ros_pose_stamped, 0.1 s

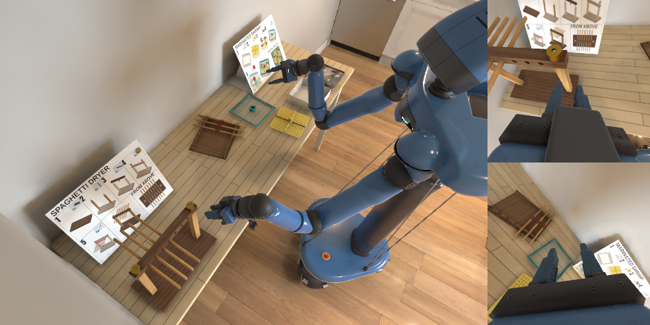R 611 -269 318, 81 -8 -57, 40 -63 66, 44. L 670 442 254, 75 -4 -66, -27 -93 -25, 26. Base. Camera 468 904 1234, 12 -58 -81, -97 -25 4
right_pose: {position: {x: 0.6107, y: -0.2689, z: 0.3184}, orientation: {x: 0.810, y: 0.362, z: 0.400, w: 0.229}}
right_gripper: {position: 0.0438}
left_pose: {position: {x: 0.6699, y: 0.4425, z: 0.2536}, orientation: {x: -0.893, y: 0.177, z: -0.410, w: 0.058}}
left_gripper: {position: 0.0256}
base: {forward: 0.0000, left: 0.0000, turn_left: 0.000}

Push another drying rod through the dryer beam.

right_pose: {position: {x: 0.6108, y: -0.2692, z: 0.3183}, orientation: {x: 0.810, y: 0.362, z: 0.401, w: 0.229}}
left_pose: {position: {x: 0.6766, y: 0.3924, z: 0.2343}, orientation: {x: -0.900, y: 0.158, z: -0.406, w: 0.025}}
